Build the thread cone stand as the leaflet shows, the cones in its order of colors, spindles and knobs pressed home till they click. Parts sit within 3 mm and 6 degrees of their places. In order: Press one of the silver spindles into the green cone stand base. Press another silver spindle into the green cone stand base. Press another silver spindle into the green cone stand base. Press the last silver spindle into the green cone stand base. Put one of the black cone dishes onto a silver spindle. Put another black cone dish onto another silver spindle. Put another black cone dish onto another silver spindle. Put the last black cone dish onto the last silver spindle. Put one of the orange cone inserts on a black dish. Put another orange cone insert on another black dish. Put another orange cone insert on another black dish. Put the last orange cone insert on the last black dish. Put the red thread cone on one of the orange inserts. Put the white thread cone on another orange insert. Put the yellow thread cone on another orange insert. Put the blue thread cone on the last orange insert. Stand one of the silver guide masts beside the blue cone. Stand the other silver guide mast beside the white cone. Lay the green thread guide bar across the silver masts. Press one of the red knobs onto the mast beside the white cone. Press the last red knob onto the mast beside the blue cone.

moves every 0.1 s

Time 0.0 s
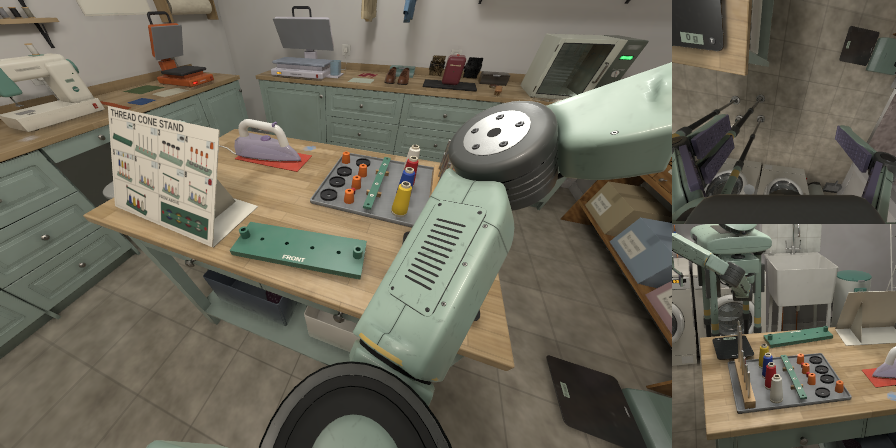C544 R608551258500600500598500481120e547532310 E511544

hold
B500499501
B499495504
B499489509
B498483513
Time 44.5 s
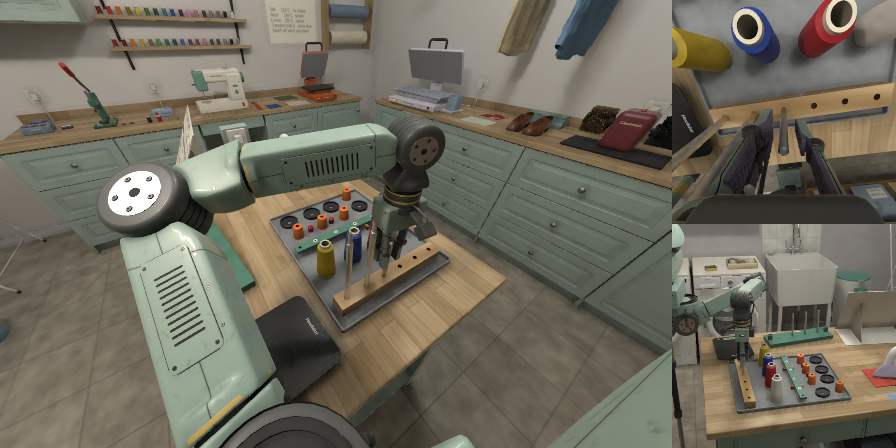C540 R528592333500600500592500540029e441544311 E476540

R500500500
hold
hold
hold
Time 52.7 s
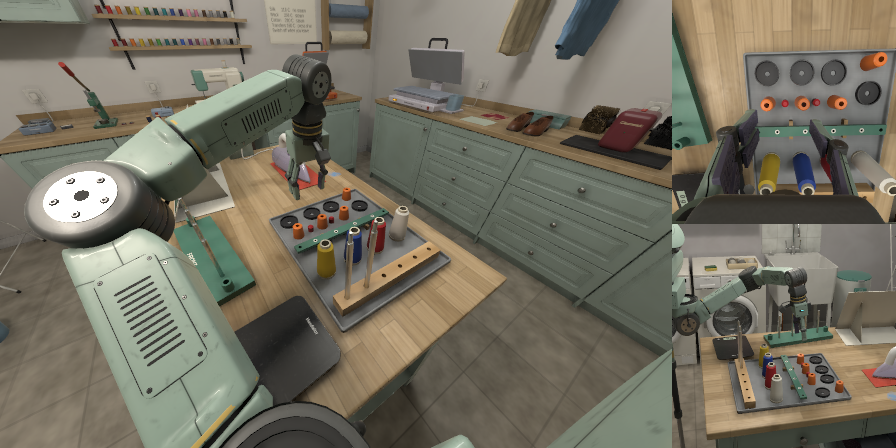C540 R483577382491599512585501553066e434540302 E476540

R548520540505485502500
R548521541505485503500
R548523541504486503500
R547526540504486503500
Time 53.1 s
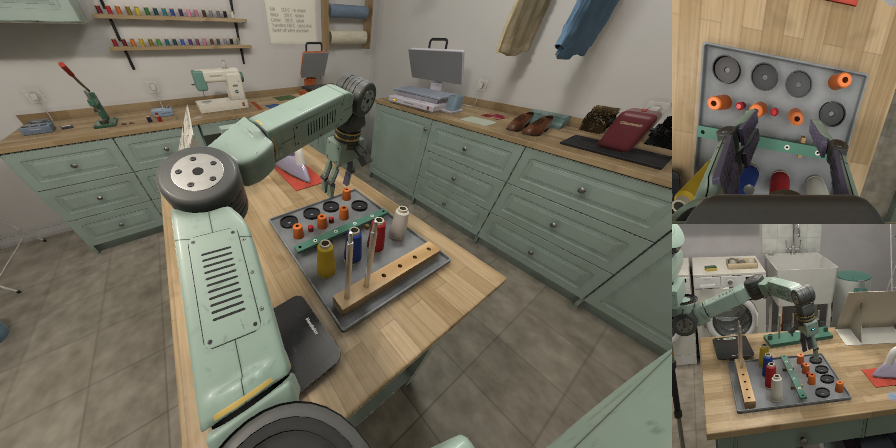C540 R501584396485598515574501568066e454542318 E476540

R546530538504486503500
R541534535504487503500
R537539532503489503500
R524537522503492502500
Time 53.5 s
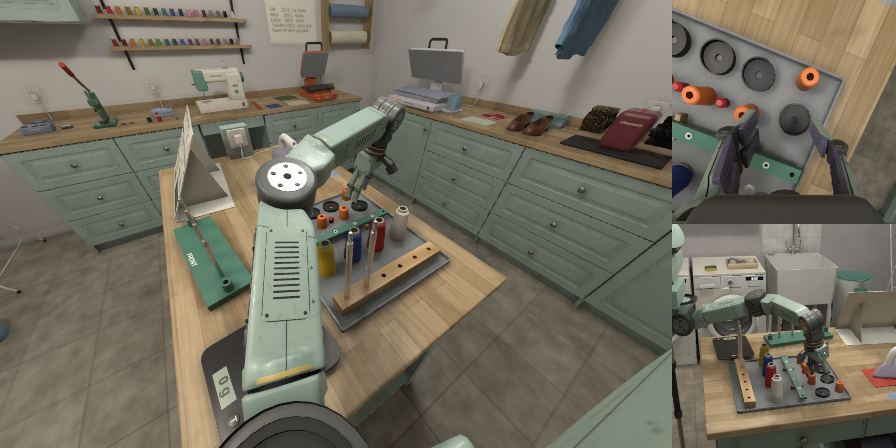C540 R520599412478596514558501581066e478550329 E476540

R513532512502496501500
R504520505
R502509502501500500500
R500501500
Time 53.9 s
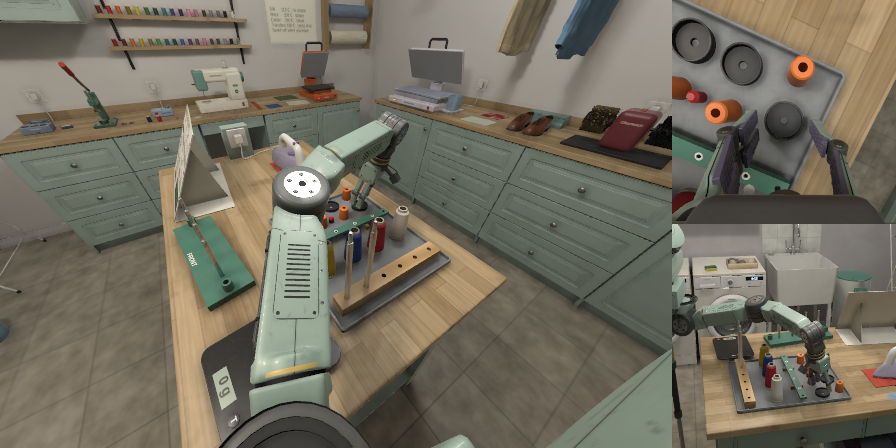C540 R522606414477596515556500583066e483555332 E476540

hold
R499501500
R501510501
R501518501
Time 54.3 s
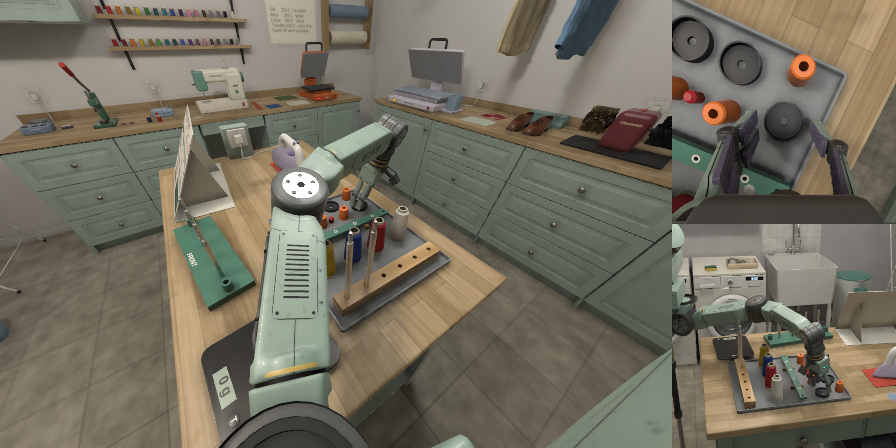C540 R522609414477596516556500583066e483556332 E476540

R501516500
hold
hold
hold
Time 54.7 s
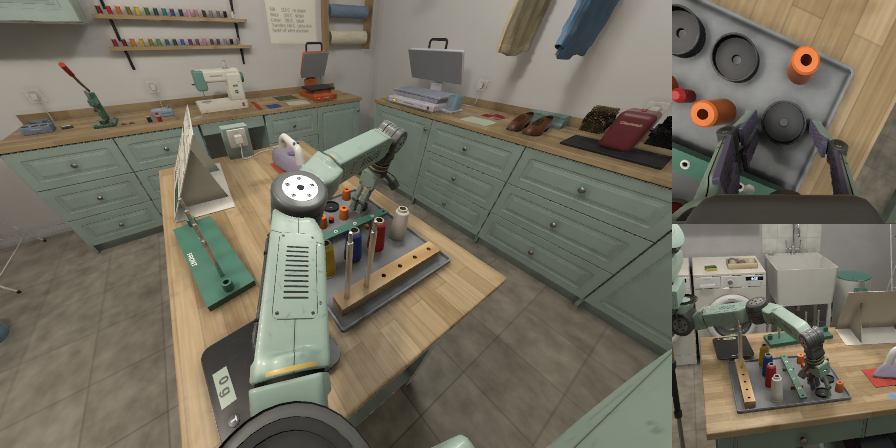C540 R523611414477596516556500583066e482557332 E476540

R500500500500500500460
R500500500500500500460
R500500500500500500460
R500500500500500500460
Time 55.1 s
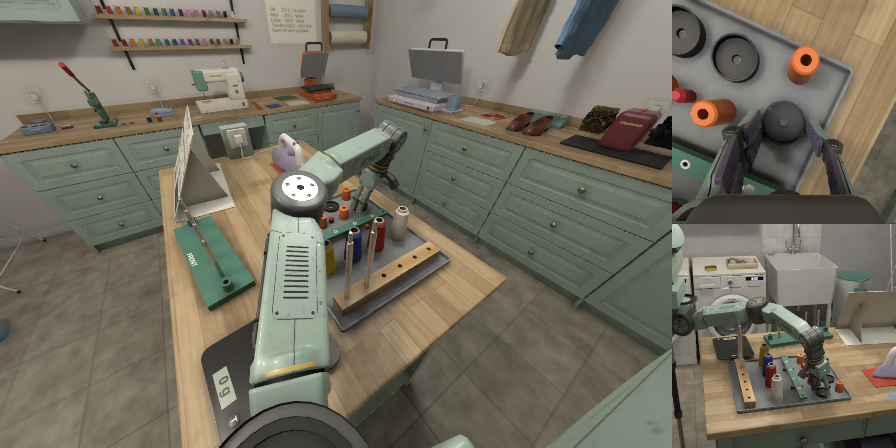C540 R523611414477596516556500583057e482557332 E476540

R500501500500500500490
R499502501500500500490
R499502500500500500490
R499502500500500500490
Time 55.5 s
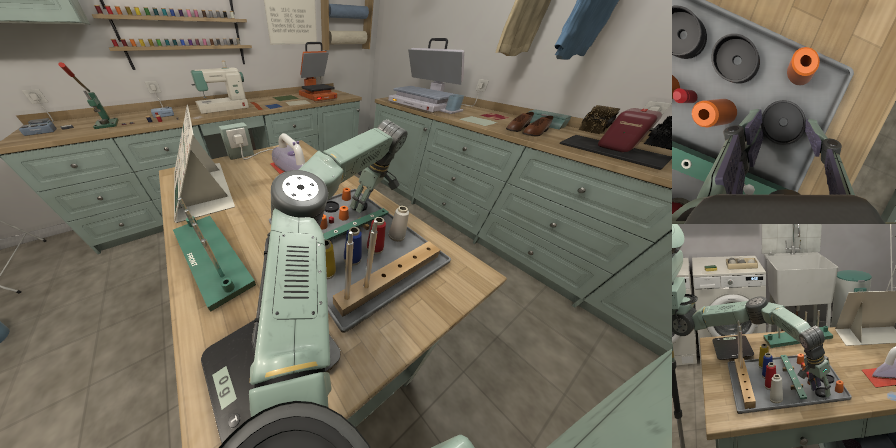C540 R522611414477596516556500583056e482557332 E476540

R500502500
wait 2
R497485500
R492467498500499500500
R478454493500497500500
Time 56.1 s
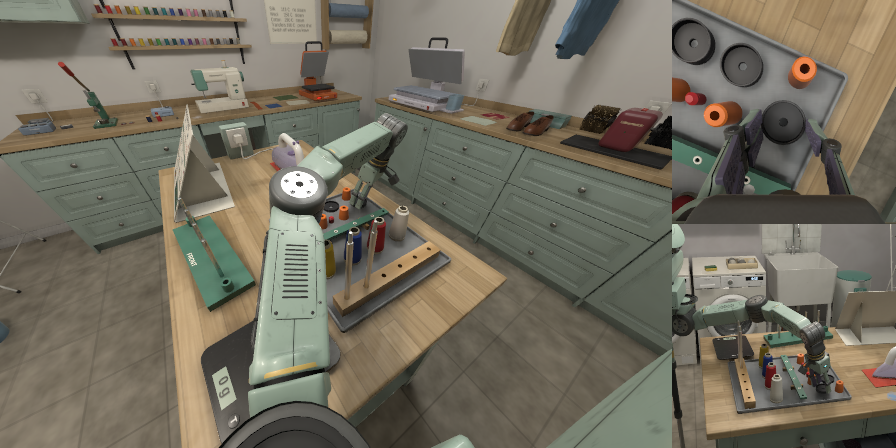C540 R521605413477596516556500583056e482554331 E476540

R463453488500495500500
R447460485500493500500
R440471482499492500500
R435480481499491500500
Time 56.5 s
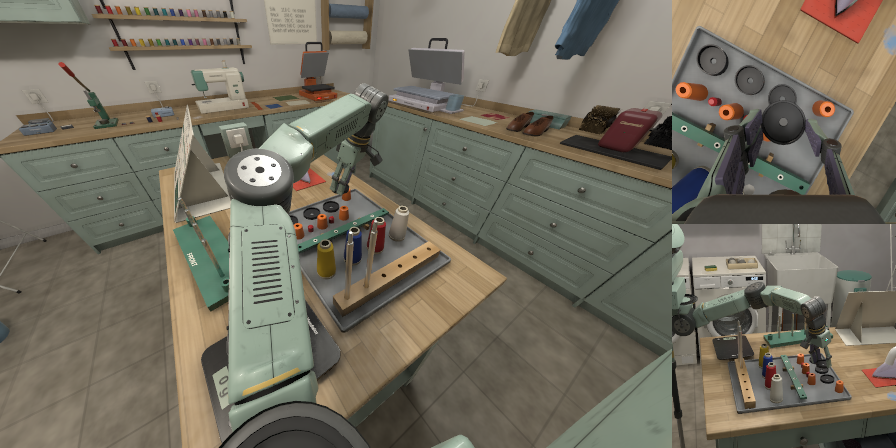C540 R502589408476596514549499587056e467545325 E476540

R434484480499491500500
R434487480499491500500
R433487480499491500500
R434488480499491500500
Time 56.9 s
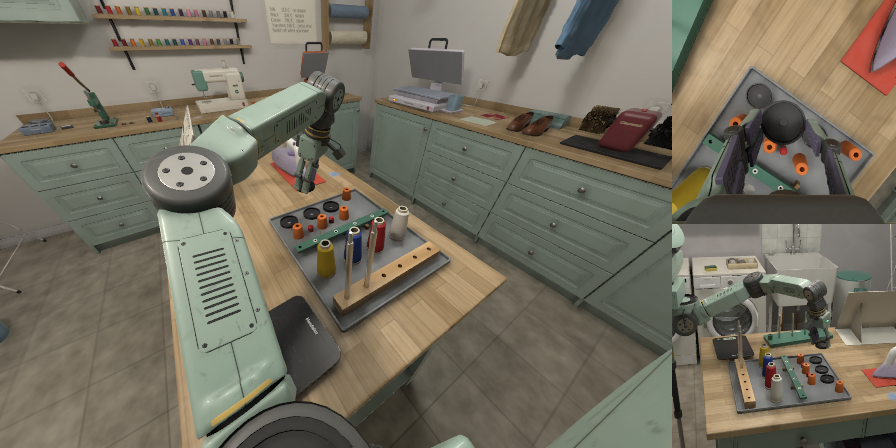C540 R475583400475596511537500593056e449540315 E476540

R433487480500491500500
R435488480500492500500
R434488480499491500500
R433487480499491500500
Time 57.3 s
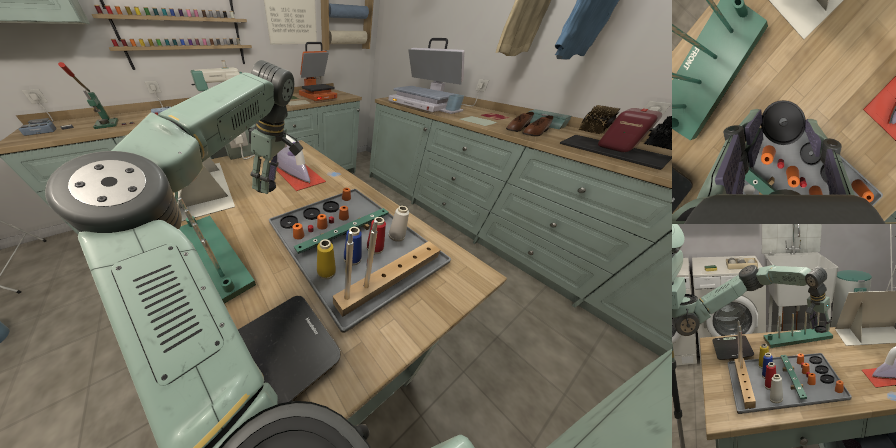C540 R447577392474596507526500597056e436538303 E476540

R434487480500491501500
R434488480500492501500
R434489480500492501500
R432492480500491500500
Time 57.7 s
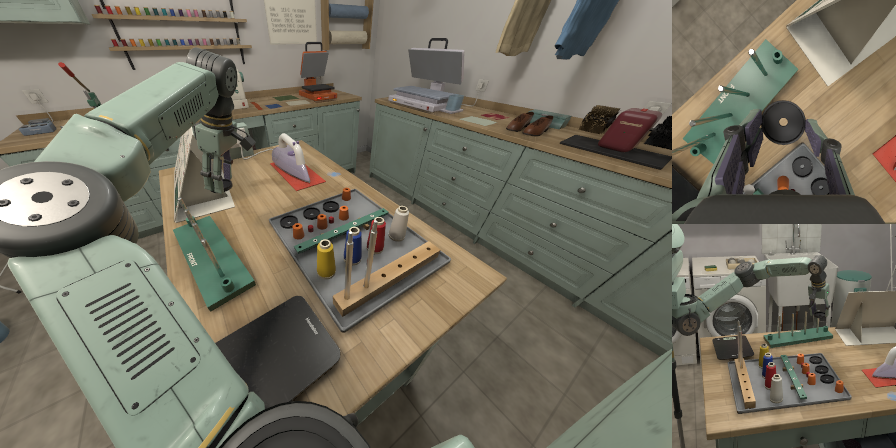C540 R423573385473596504515500599056e429537295 E476540

R437496481500491500500
R448504484500493501500
R466510490500496501500
R483508495
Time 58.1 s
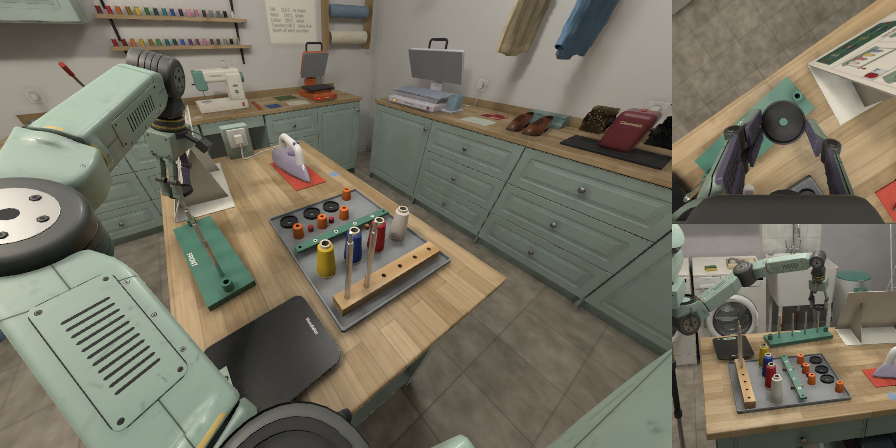C540 R398573378473596501504500600056e425539291 E476540

R495503499
R500500500
hold
hold
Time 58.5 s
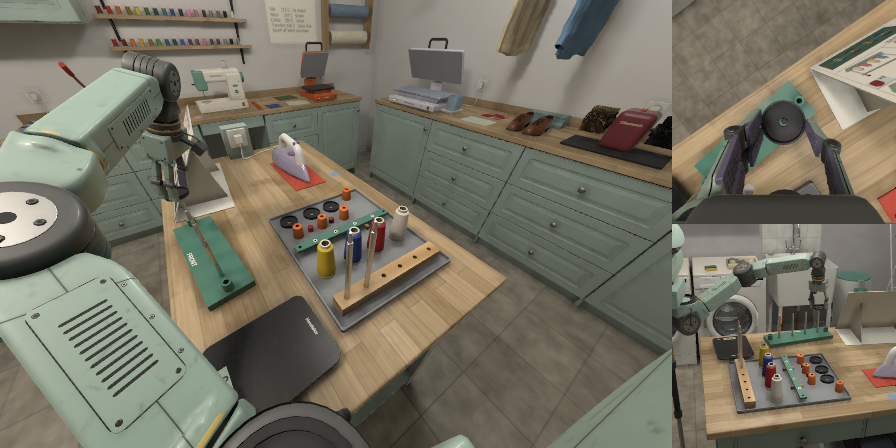C540 R396574377473596501504500600056e424539290 E476540

R500503501
R500505501
R500508501
R500508500
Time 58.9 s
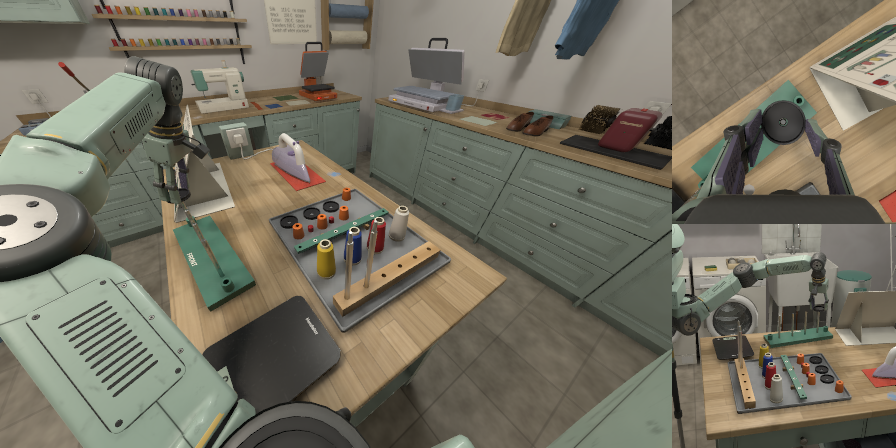C540 R397576378473596501504500600056e424540290 E476540

R500509500
R500509499
R500506500
R500502500
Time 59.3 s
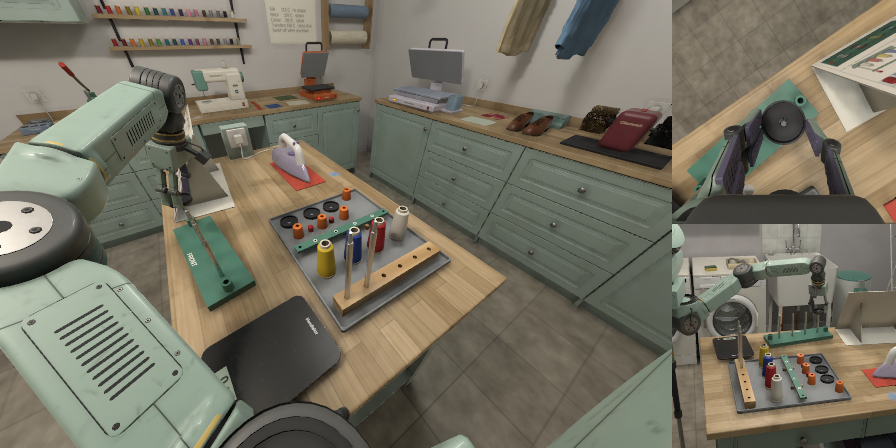C540 R396579378473596501504500600056e422541289 E476540

hold
hold
R500514500
R500529500
R500541500
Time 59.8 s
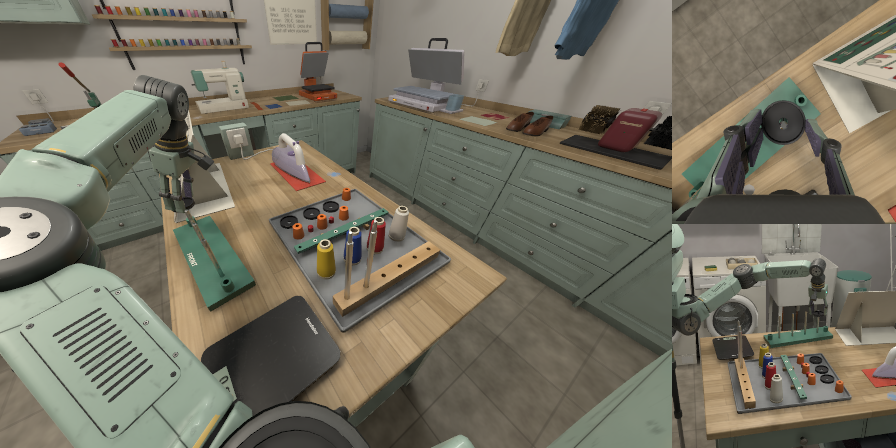C540 R396583378472596501503500600056e420543289 E476540

R500542500
R500543500
R500541500
R500530500
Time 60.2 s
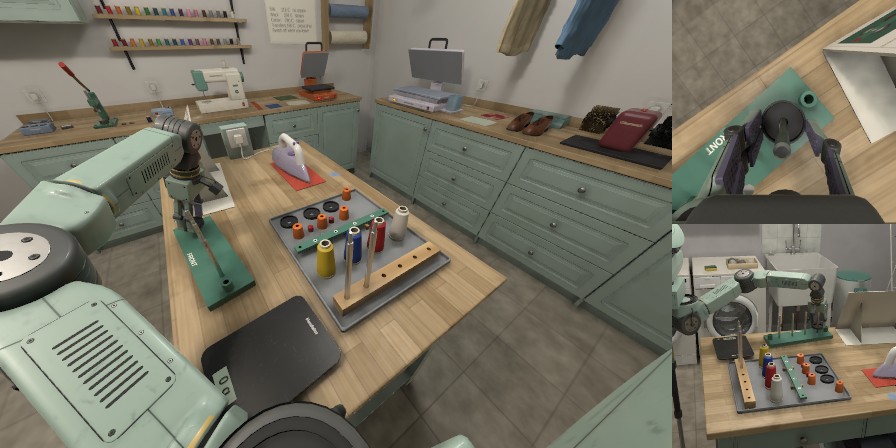C540 R397602378472596501503500600056e416550287 E476540

R500519499
R500509500
hold
hold
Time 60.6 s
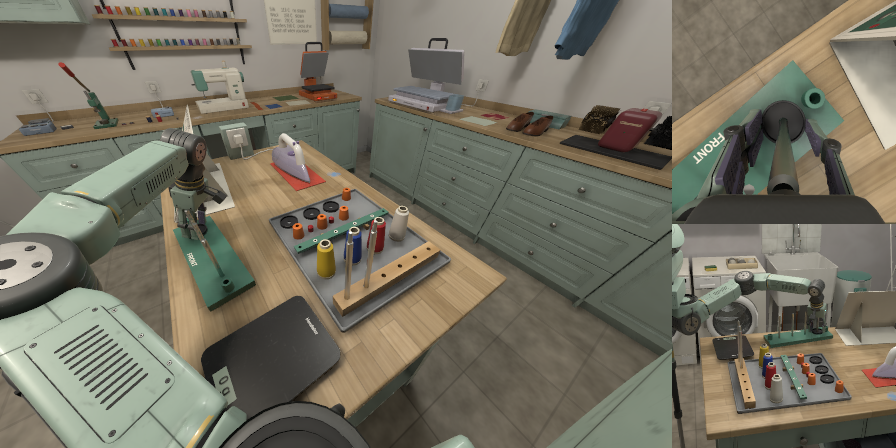C540 R396607378473596501503500600056e415552287 E476540

R500501500500500500510
hold
hold
hold
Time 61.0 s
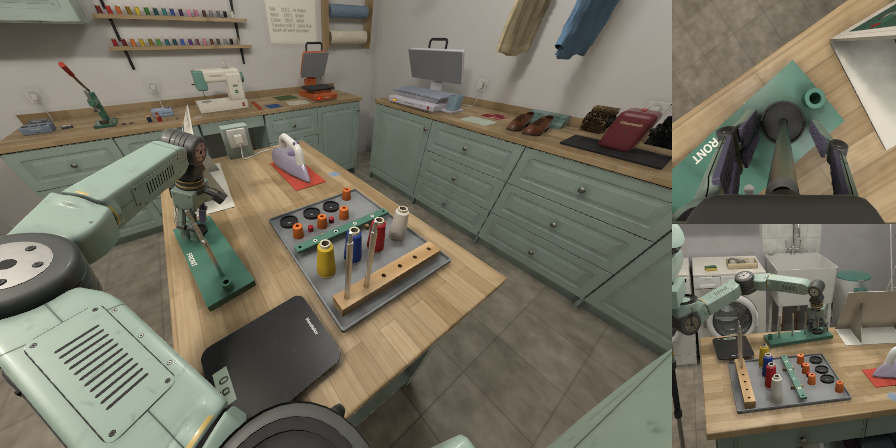C540 R396607377472596501503500600066e415553287 E476540

hold
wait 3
R507492505
R516485511500501500500
R533486521500502500500
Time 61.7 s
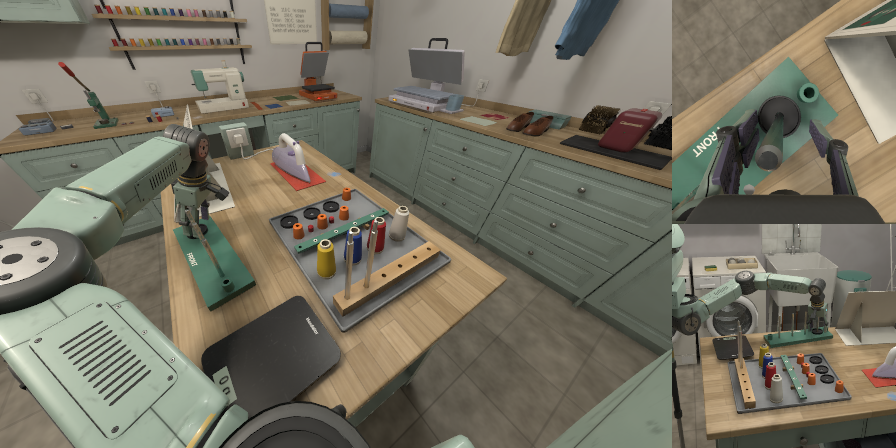C540 R400604380473596501504500600066e417551289 E476540

R545495529500503500500
R554501535500504500500
R557503536500504500500
R559503534500504500500
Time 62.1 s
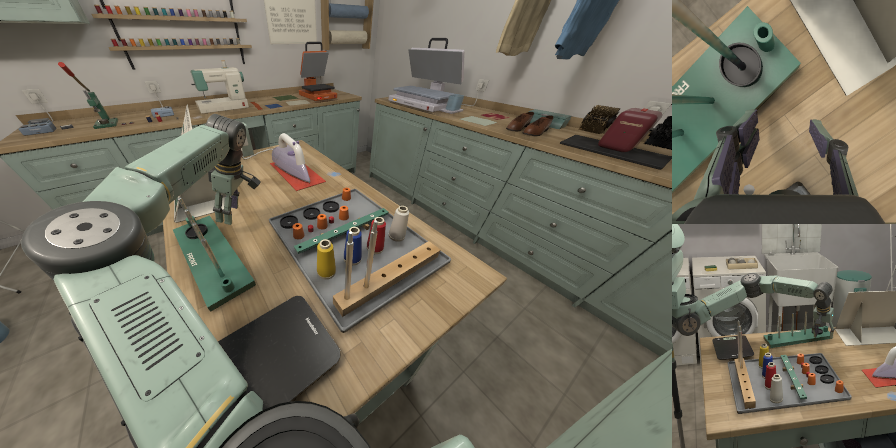C540 R420603392473596502509500600066e426551301 E476540

R560502532500504500500
R561502528500504500500
R562502524501504500500
R564502521501504500500
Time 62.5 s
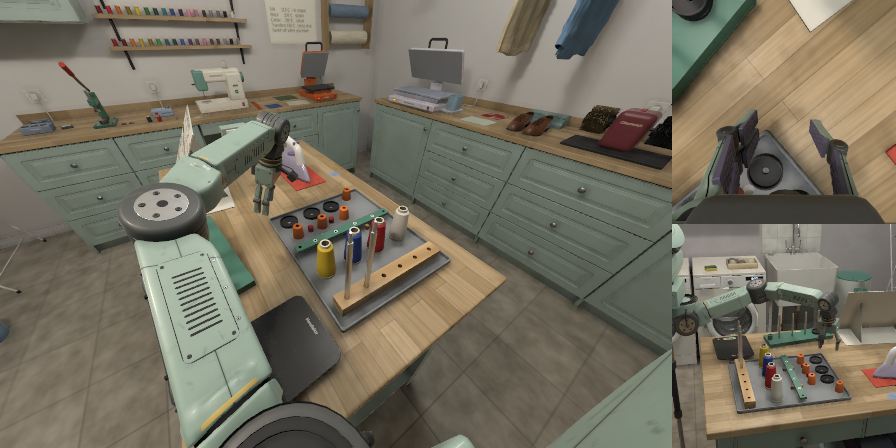C540 R446604404473596504514500599066e440553315 E476540

R565501518500504500500
R567501515500504500500
R566502511500504500500
R565502509501504500500
